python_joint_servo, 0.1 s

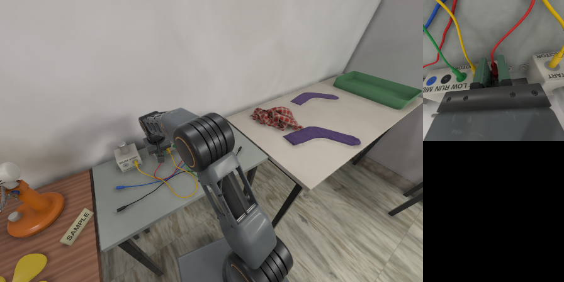R joints -19 33 86 -1 55 9, 564 173 48, 11 2 -99, -19 98 0, 20. Torso joints 336. Base. Camera 18 137 589, 68 -26 -68, -36 -93 0
arm.servo_j([-0.335, 0.572, 1.496, -0.014, 0.963, 0.149])
arm.gripper.move(0.020)
torso.move(0.336)
base.move(0.000, 0.000, 0.000)

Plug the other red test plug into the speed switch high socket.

arm.servo_j([-0.334, 0.562, 1.502, -0.015, 0.967, 0.149])
arm.gripper.move(0.025)
